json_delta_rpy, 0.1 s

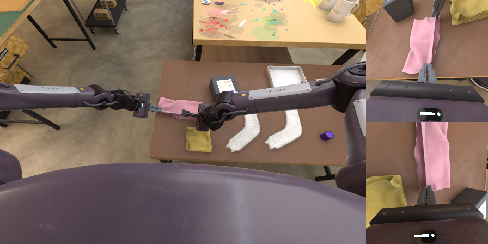R 470 -54 23, 50 15 -85, 87 -9 49, 2. L 500 142 25, 23 -68 -69, -93 6 -37, 2. Base. Camera 119 4 659, 45 2 -89, 5 -100 0

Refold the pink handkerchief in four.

{"right": {"grip": 0.13}, "left": {"grip": 0.13}}
